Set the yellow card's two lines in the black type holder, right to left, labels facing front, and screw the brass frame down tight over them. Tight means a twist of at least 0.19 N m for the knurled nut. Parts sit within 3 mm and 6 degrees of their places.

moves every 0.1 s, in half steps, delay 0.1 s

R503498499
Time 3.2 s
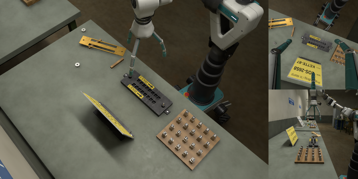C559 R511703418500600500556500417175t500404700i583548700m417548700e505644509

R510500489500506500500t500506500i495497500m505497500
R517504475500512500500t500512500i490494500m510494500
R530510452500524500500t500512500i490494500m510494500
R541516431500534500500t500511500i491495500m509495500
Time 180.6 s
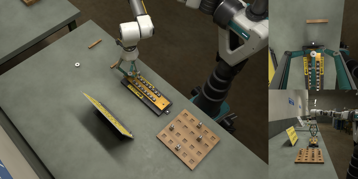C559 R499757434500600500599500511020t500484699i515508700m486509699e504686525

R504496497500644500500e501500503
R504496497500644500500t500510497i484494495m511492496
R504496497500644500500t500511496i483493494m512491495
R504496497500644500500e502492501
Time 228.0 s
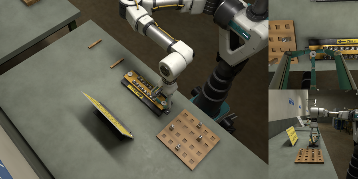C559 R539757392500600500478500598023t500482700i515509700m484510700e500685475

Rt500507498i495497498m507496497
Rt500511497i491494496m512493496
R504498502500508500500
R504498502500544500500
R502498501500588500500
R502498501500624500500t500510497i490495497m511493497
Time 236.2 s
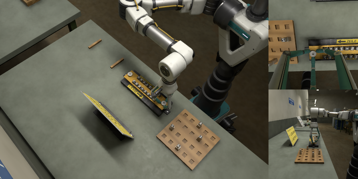C559 R539757392500600500478500598024t500481699i516509699m484509700e500686474

Rt500499500i496498500
Rt500502500i497498499m504498499
Rt500506498i493495497m510494497
R504498500500508500500t500508497i491494496m511494496
R503498499500544500500i491495496e499494506
R503498499500588500500t500507498i490495496
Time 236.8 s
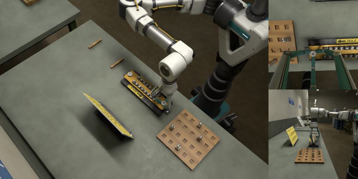C559 R539757392500600500484500599021t500483699i514508699m485509699e500686475

R503498499499624502500m510494496
R503498499499638502500m510493496e500492504
R503498499499642502500t500507498i489495496m510492496
R503498499500644500500i488495496
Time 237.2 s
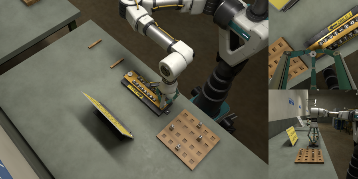C559 R539757392500600500554500584021t500483699i514507699m486509699e500685475

R503498499500644500500t500508498i487495496m511491496e500492504
R501498498500644500500i486495496
R501498498500644500500t500509497m512491495
R503498499500644500500i486494495m512490495e500490504
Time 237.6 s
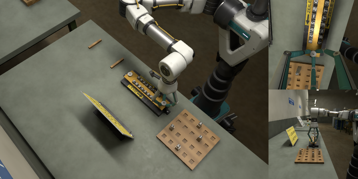C559 R539757392500600500598500519020t500484699i514508699m486509699e500683475

R503498499500644500500m513490495
R503498499500644500500
R503498499500644500500e500490504
R502498501500644500500
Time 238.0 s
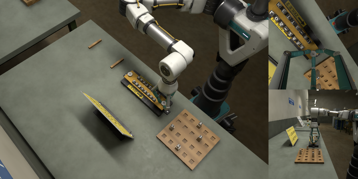C559 R539757392500600500587500450020t500484698i514508699m486509699e500682475

R502498501500644500500
R502498501500644500500
R502498501500644500500e502490501
R502498501500644500500
